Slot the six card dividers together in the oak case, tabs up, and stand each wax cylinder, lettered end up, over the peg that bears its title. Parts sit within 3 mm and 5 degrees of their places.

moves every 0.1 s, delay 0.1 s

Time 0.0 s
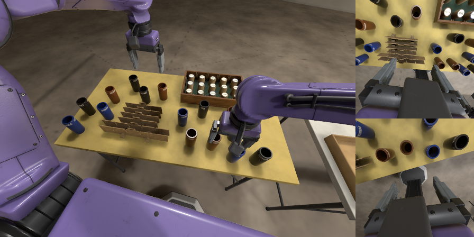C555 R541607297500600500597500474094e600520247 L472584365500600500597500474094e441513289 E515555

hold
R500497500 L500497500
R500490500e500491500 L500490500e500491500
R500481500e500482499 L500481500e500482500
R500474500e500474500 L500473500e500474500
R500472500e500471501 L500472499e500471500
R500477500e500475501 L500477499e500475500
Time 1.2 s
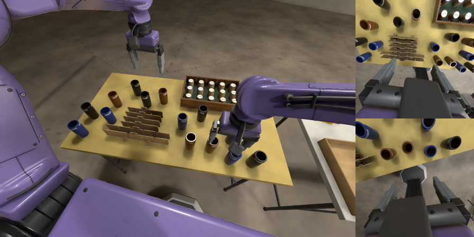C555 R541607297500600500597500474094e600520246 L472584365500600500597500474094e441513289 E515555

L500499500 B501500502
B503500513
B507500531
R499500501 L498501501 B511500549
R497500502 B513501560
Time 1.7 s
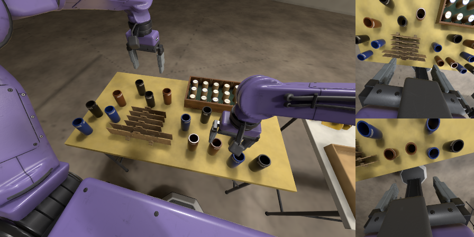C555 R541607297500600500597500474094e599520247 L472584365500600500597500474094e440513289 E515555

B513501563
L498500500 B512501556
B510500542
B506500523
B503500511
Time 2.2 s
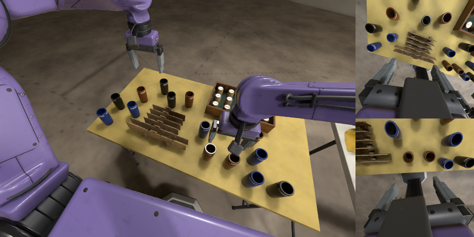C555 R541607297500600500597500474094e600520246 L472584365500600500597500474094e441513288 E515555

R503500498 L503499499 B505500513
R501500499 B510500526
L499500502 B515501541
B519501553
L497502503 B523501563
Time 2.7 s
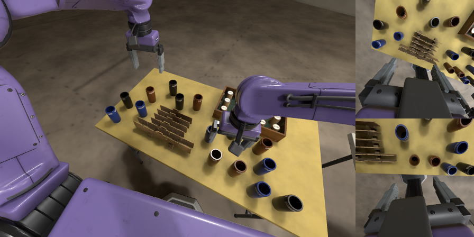C555 R541607297500600500597500474094e599520247 L472584365500600500597500474094e441513289 E515555

B526502570
L499500499 B528502576
R499500500 B530502578
B530502578
R499500501 B529502578
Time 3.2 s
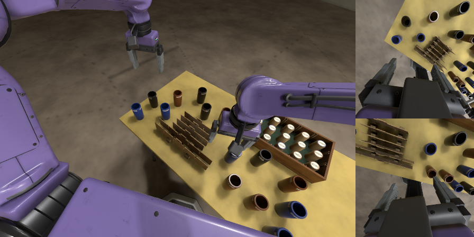C555 R540607297500600500597500474094e600520242 L472584365500600500597500474094e442513289 E515555

L499500500 B527502572
B524502564
B520501555
B516501543
L502499498 B511501530
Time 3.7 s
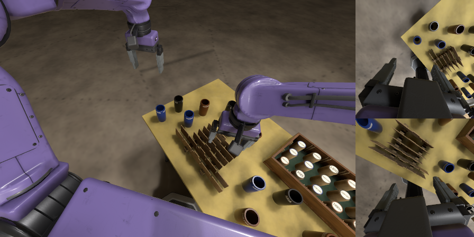C555 R541607297500600500597500474094e600520246 L472584365500600500597500474094e441513288 E515555

L502499499 B506501517
R501499498
R502499498 L502498498
hold
hold
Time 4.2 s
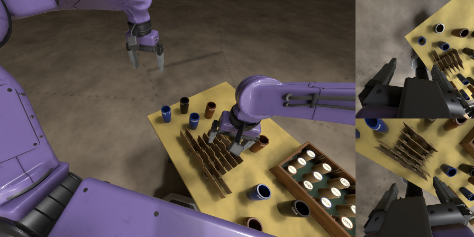C555 R541607297500600500597500474094e600520247 L472584365500600500597500474094e441513289 E515555

hold
hold
hold
R500500499
hold
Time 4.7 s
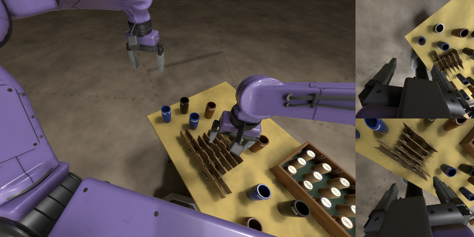C555 R541607297500600500597500474094e600520246 L472584365500600500597500474094e441513289 E515555

hold
hold
E498500
E482497
E452493
E417488
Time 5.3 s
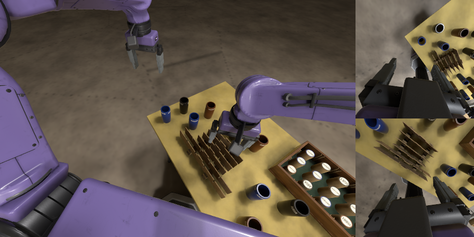C554 R539607298500600500597500477094e599520250 L468584364500600500597500477094e439513287 E513555

E388484
E374482
E378483
E400486
E435491
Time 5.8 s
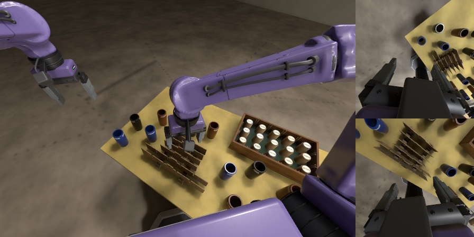C550 R501609307500600500596500528094e577522295 L407585330500600500596500527094e420514249 E484551

hold
hold
hold
hold
hold
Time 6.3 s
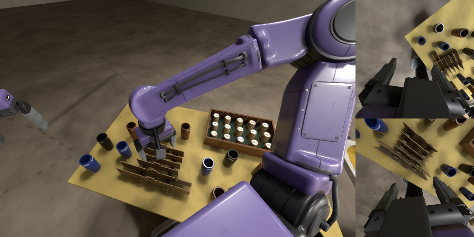C548 R483609305500600500587500548094e561522310 L387586307500600500588500548094e417515230 E471549

hold
R498494499500498500460 L499497490
R495491497500494500460 L497496479
R490501494500488500460 L493501461
R486517491500483500470 L491509449
R486525491500483500500 L491514450
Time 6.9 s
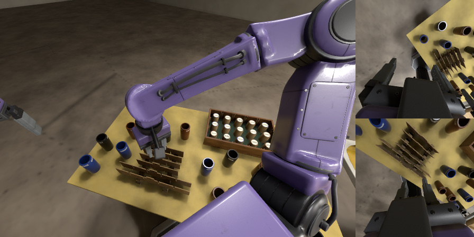C548 R482608304500600500584500554026e560522310 L385586300500600500587500548094e417513225 E471549

R488524493500485500500 L493515458
R492519496500488500500e486510511 L495514467e492499472
R494517497500489501500 L497514472e475507467
R495516497500490501500 L498513473499500499500e443527453
R494518495500488501500 L496515469e421550440
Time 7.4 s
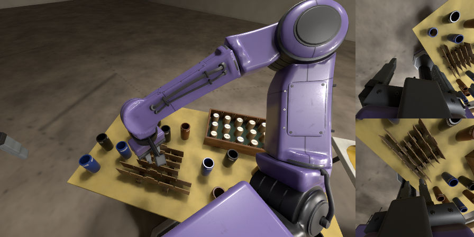C548 R477617302500600500571500570024e552526315 L383592284500600500588500548094e411513208 E471549

R491522494500485500500 L492519462500500500500e411575432
R489527494500483500500 L488522455e418596432
R488531494500480500500 L488525449e430616435
R489535494500478500500 L489527446e448628443
R489539494500476500500 L490525450e468620456
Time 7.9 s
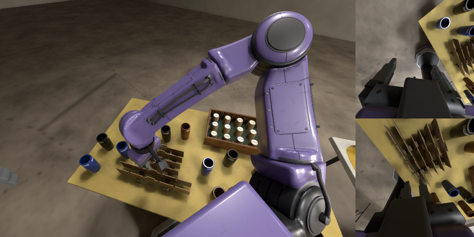C548 R474628300500600500554500584024e545532320 L381600267501600500588499548094e381548183 E471549

R489542493500476500500 L491522458
R490540494500479500500 L493515472
R493534495500483501500
R496523498500489501500
hold
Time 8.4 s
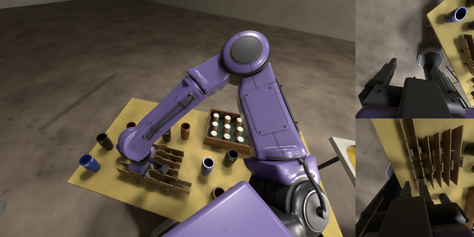C548 R471642298500600500530500595024e536540324 L378606256500600501587500549094e377574175 E471549

hold
L501500499
hold
hold
hold
hold
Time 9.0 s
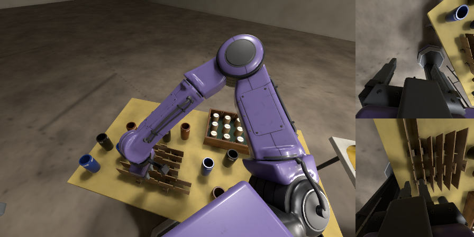C548 R470643298500600500528500596024e535540324 L378606256500600500587500549094e377574175 E471549

hold
R500509500
R500519500501500500500e491510503
R500530500e486516505
R500536500
R500536500
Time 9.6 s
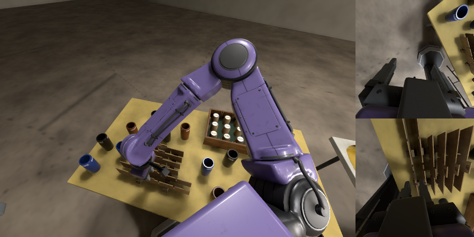C548 R470648298500600500528500596024e533543325 L378606256500600500587500549094e377574175 E471549

R501533500
R501527500
R501521499
R500513500
hold
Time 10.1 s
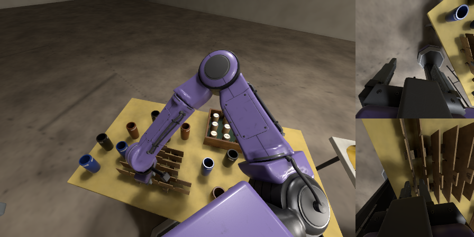C548 R470660298500600500528500596024e526549326 L378606256500600500587500549094e377574175 E471549

hold
hold
hold
R500500500500500500476
hold
hold
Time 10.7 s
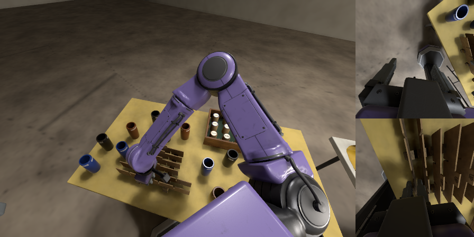C548 R470661298500600500528500596002e526549326 L378606256500600500587500549094e377574175 E471549

hold
R501499500
R501491500e506497501
R500480500e510491500
R500465500e517483498
R501452501e523475495
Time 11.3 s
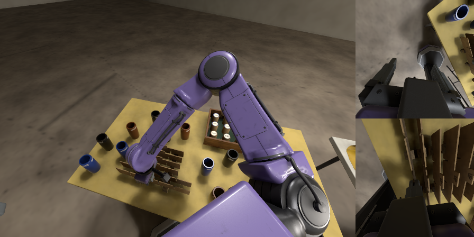C548 R470658298500600500528500596002e529547326 L378606256500600500587500549094e377574175 E471549

R506442505e533471494
R513439509e543471494
R527446519e557477497
R541458529e568486500
R553472537e577497501
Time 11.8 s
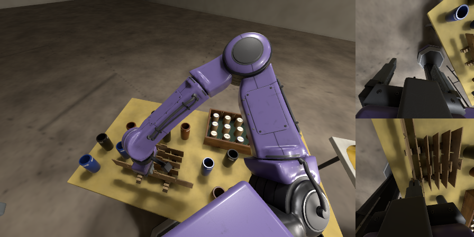C548 R473639301499600501528499596002e541539324 L378606256500600500587500549094e377574176 E471549

R559483541e581506499
R562491543500499500500e582514495
R563496543e581521491
R563499543e579529487
R564501542
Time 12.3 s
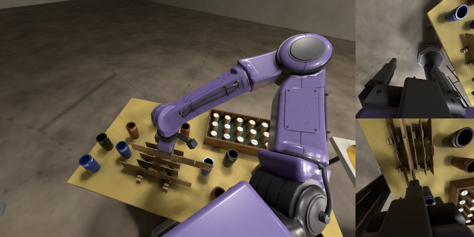C548 R497631317498600500528500596002e577543323 L378606256500600500587500549094e377574175 E471549

R565502542
R565503541
R565503541e563558469
R564503540500500499500e556570467
R564503540e547579465
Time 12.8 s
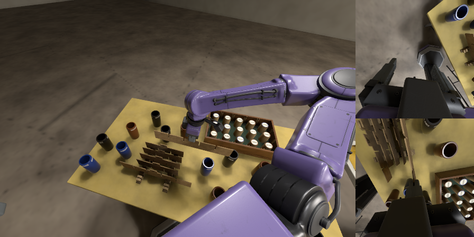C548 R521631333498600501527500596002e604562312 L378606256500600500587500549094e377574175 E471549

R565504540500500499500e536579464
R566504540
R567504540
R568504539500500499500
R568504539
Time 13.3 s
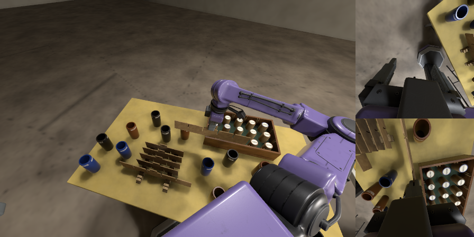C548 R545632349497600501527500596002e614589299 L378605256500600500587500549094e377574175 E471549

R568504539e503530481
R568504538e501520487
R568504538e501510492
R568505537500500499500e501502496
R567507537
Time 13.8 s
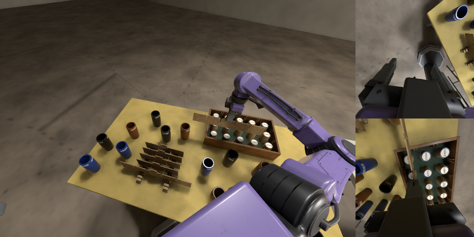C548 R567633362497600500527500596002e615596294 L378606256500600500587500549094e377574175 E471549

R565509535e501492503
R556512530
R545514524
R529511515
hold
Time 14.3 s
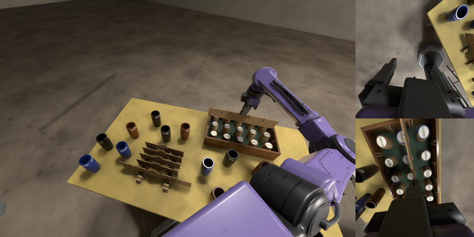C548 R591637375497600500527501596002e615594295 L378605256500600500587500549094e377574175 E471549

hold
hold
hold
hold
hold
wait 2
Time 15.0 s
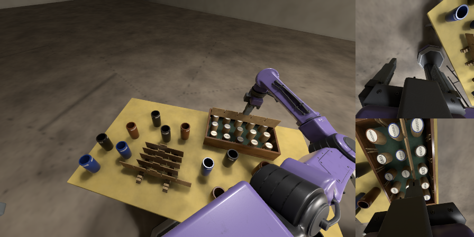C548 R594638376498600500527500596002e615594295 L378605256500600500587500549094e377574175 E471549

R499505500
R499510499
R499513499500500501500
R500513499
R501510500
R501509499
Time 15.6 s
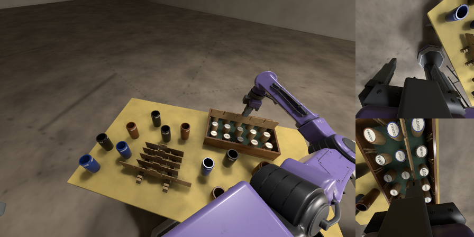C548 R593642376497600500527500596002e615595295 L378605256500600500587500549094e377574175 E471549

R502508499
R501509499
R500512500500500498500
R499515500
R498521501500500498500
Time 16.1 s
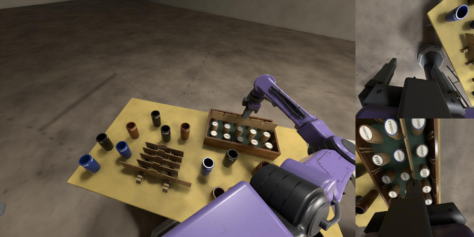C548 R594646376498600500527500596002e615595295 L378605256500600500587500549094e377574175 E471549

R499525500
R499529500500500499500
R500529500
R500526500e500496502
R500521500
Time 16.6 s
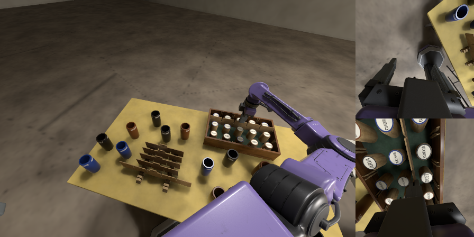C548 R593657376500600500527500596002e615595295 L378605256500600500587500549094e377574175 E471549

R500514500
hold
hold
hold
hold
R500501500500500500522
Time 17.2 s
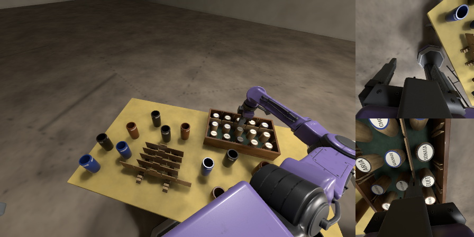C548 R593660376500600500527500596002e615594296 L378606256500600500587500549094e377574176 E471549

hold
hold
hold
R500498500
R500487500
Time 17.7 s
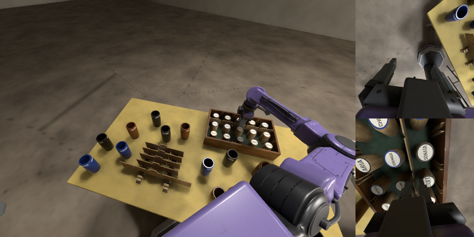C548 R593660376500600500527500596024e615594295 L378606256500600500587500549094e377574175 E471549

R498475499
R487465493
R474460485
R458466475
R447473468e503501493
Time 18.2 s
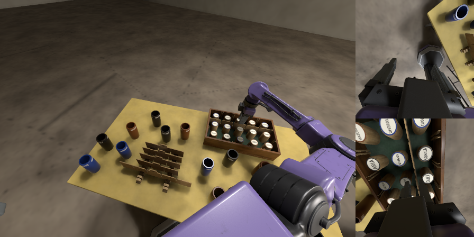C548 R589650374500600501527500596024e616594293 L378606256500600500587500549094e377574175 E471549

R439483464499500500500e502500496
R436488462e501496500
R434492462e500492505
R434494461
R433496460
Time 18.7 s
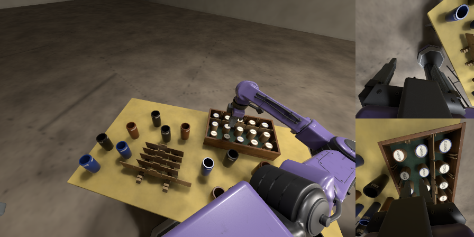C548 R566644361500600501527499596024e616593294 L378606256500600500587500549094e377574175 E471549

R433496460
R433496460
R433496460
R434496460
R434496460499501501500
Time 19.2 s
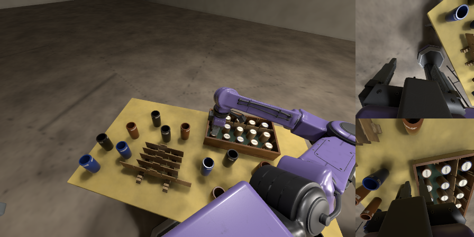C548 R541642347500600501527499596024e612579305 L378606256500600500587500549094e377574175 E471549

R434496460
R434496460
R433497459
R433497459
R433497459e427460531
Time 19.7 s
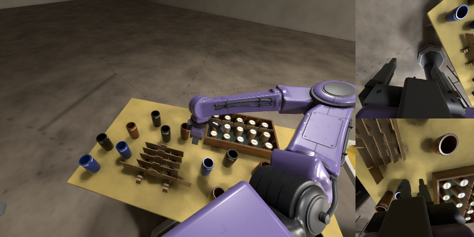C548 R516640332501600500528499596024e592557321 L378606256500600500587500549094e377574175 E471549

R433497459e424468526
R433498459e421474520
R433499459e421479515
R433501459e420485509
R435503461e423491504
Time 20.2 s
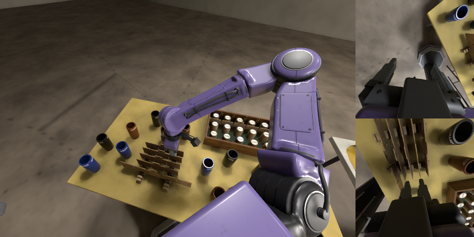C548 R492639317501600500528500596024e562546328 L378606256500600500587500549094e377574175 E471549

R444507466e433497501
R456510473e447502499
R473509483
R486506491
hold
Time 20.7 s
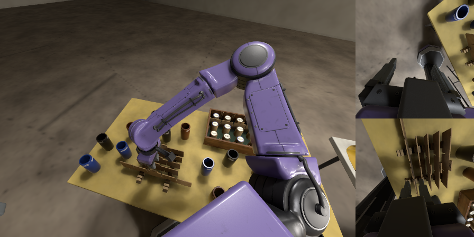C548 R474642307500600500528500596024e543546329 L378606256500600500587500549094e377574175 E471549

R498501499
hold
hold
hold
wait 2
R500509500
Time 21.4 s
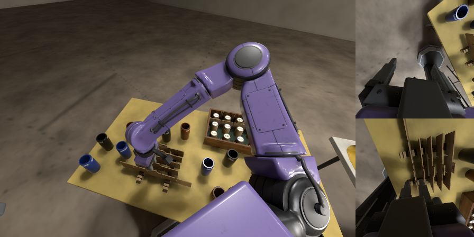C548 R473642306500600500528500596024e543546329 L378605256500600500587500549094e377574175 E471549

R500519500
R500530500
R500536500e486519506
R500537500e486520506
R500534500e486520505
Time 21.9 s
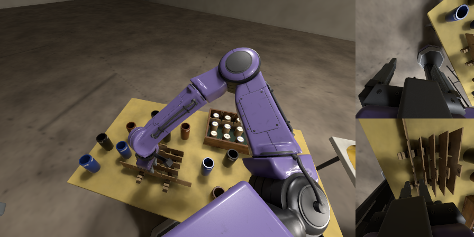C548 R473651306500600500528500596024e540549330 L378605256500600500587500549094e377574175 E471549

R500528500e489516503
R500521499e491513502
R500513499e495508501
R500507500e498504501
Re499502500
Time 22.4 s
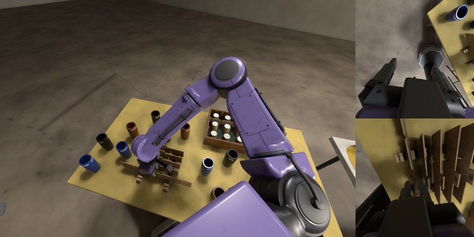C548 R473660306500600500528500596024e535555331 L378606256500600500587500549094e377574175 E471549

hold
hold
hold
R500500500500500500476
hold
hold
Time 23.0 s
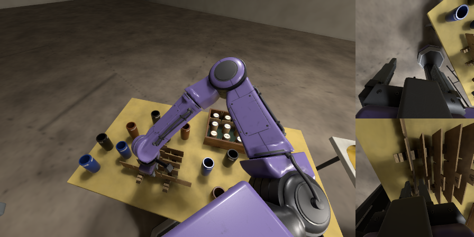C548 R473661306500600500528500596002e535555331 L378605256500600500587500549094e377574175 E471549

hold
R500498500
R500490500
R500479500
R500462500e513479495
R501449500e521473494
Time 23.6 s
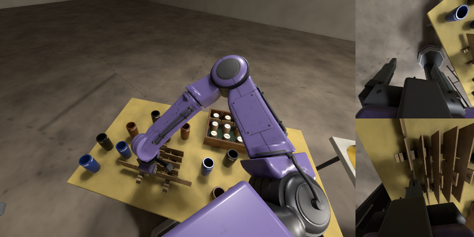C548 R473656306499600500528500596002e537552330 L378605256500600500587500549094e377574175 E471549

R508439504e531470492
R518438511e543472492
R533447520e558480493
R547460529e570490494
R559474535e579503493
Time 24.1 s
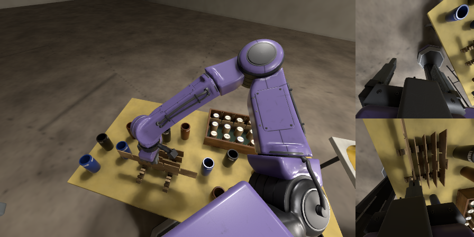C548 R480635311499600500528500596002e555543328 L378606256500600500587500549094e377574176 E471549

R565485538e582511489
R568492538501500499500e582520485
R569497537e581528480
R570500536501500499500e578537475
R570502535
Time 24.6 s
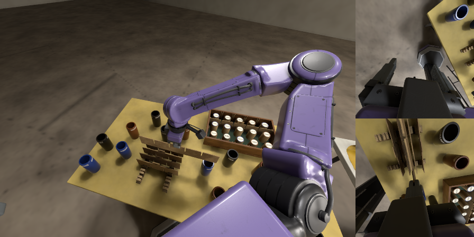C548 R505631325498600501528500596002e586551322 L378606256500600500587500549094e377574175 E471549

R571502534
R571503533
R572503532
R572503531500500499500
R572504530e533579451
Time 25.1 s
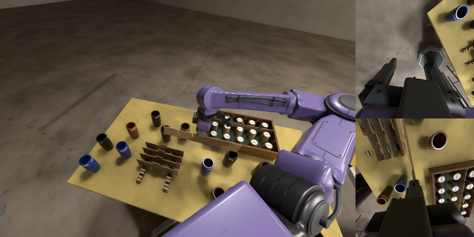C548 R529631337498600501528500596002e607569310 L378606256500600500587500549094e377574175 E471549

R573504529500500499500e521571453
R574504528500500499500
R576504527
R576505526
R577506524500500499500
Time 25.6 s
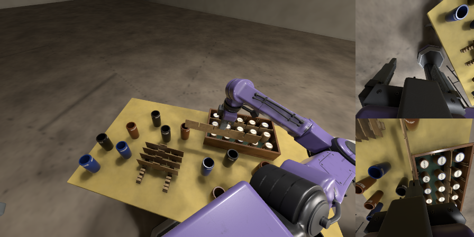C548 R559632349497600501527500596002e616598290 L378605256500600500587500549094e377574175 E471549

R577507523e499526475
R574509522
R564513518
R550515513e499510489
R532513508e501504492
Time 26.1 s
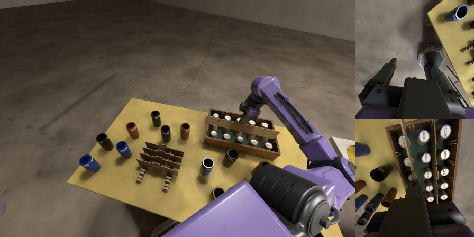C548 R584636357497600501527500596002e616606283 L378606256500600500587500549094e377574175 E471549

hold
hold
hold
R501500500
hold
hold
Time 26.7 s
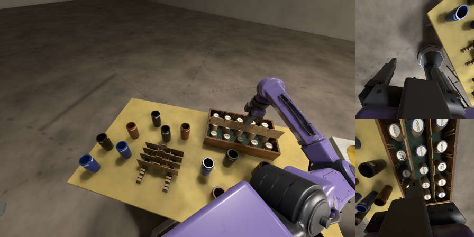C548 R589638358498600501528500596002e616606281 L378606256500600500587500549094e377574175 E471549

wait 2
R500505501
R500510501500499500500
R500514502
R500514501
R501512501
